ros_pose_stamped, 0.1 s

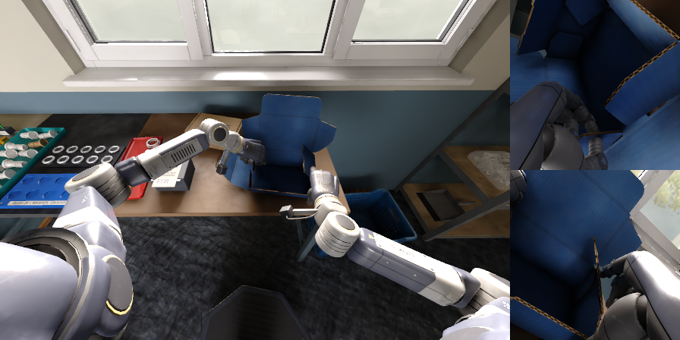R 478 -107 84, 51 1 -86, 86 3 51, 68, tips 15 -9 124, 14 105 124, 6 44 74, -10 40 67, -21 39 60. L 579 95 40, 37 4 -93, -9 100 0, 0, tips 17 -37 107, 19 -51 107, 6 -46 61, -10 -43 56, -22 -42 51. Base. Head 10 50. Camera 108 13 574, 63 11 -77, 17 -99 0
right_pose: {position: {x: 0.4776, y: -0.1073, z: 0.0842}, orientation: {x: 0.672, y: 0.691, z: 0.189, w: 0.189}}
right_gripper: {position: 0.0681}
right_thumb: {thumb_x: 0.0149, thumb_y: -0.0088, thumb_z: 0.1241}
right_index: {index_x: 0.0145, index_y: 0.1050, index_z: 0.1238}
right_middle: {middle_x: 0.0061, middle_y: 0.0436, middle_z: 0.0742}
right_ring: {ring_x: -0.0101, ring_y: 0.0403, ring_z: 0.0665}
right_little: {little_x: -0.0214, little_y: 0.0392, little_z: 0.0596}
left_pose: {position: {x: 0.5786, y: 0.0953, z: 0.0397}, orientation: {x: -0.044, y: 0.981, z: 0.009, w: 0.189}}
left_gripper: {position: 0.0000}
left_thumb: {thumb_x: 0.0174, thumb_y: -0.0365, thumb_z: 0.1066}
left_index: {index_x: 0.0193, index_y: -0.0507, index_z: 0.1074}
left_middle: {middle_x: 0.0062, middle_y: -0.0456, middle_z: 0.0614}
left_ring: {ring_x: -0.0101, ring_y: -0.0433, ring_z: 0.0556}
left_little: {little_x: -0.0221, little_y: -0.0422, little_z: 0.0505}
base: {forward: 0.0000, left: 0.0000, turn_left: 0.000}
head: {pan: 0.173, tilt: 0.874}

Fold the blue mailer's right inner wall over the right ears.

right_pose: {position: {x: 0.4785, y: -0.1075, z: 0.0826}, orientation: {x: 0.672, y: 0.692, z: 0.186, w: 0.187}}
right_gripper: {position: 0.0519}
right_thumb: {thumb_x: 0.0149, thumb_y: 0.0032, thumb_z: 0.1241}
right_index: {index_x: 0.0145, index_y: 0.0890, index_z: 0.1248}
right_middle: {middle_x: 0.0061, middle_y: 0.0436, middle_z: 0.0743}
right_ring: {ring_x: -0.0102, ring_y: 0.0404, ring_z: 0.0657}
right_little: {little_x: -0.0211, little_y: 0.0392, little_z: 0.0597}
left_pose: {position: {x: 0.5784, y: 0.0955, z: 0.0368}, orientation: {x: -0.045, y: 0.981, z: 0.010, w: 0.187}}
left_thumb: {thumb_x: 0.0197, thumb_y: -0.0460, thumb_z: 0.1024}
left_index: {index_x: 0.0222, index_y: -0.0398, index_z: 0.0986}
left_middle: {middle_x: 0.0061, middle_y: -0.0453, middle_z: 0.0629}
left_ring: {ring_x: -0.0102, ring_y: -0.0435, ring_z: 0.0555}
left_little: {little_x: -0.0217, little_y: -0.0422, little_z: 0.0505}
base: {forward: 0.0001, left: 0.0001, turn_left: 0.000}
head: {pan: 0.171, tilt: 0.874}
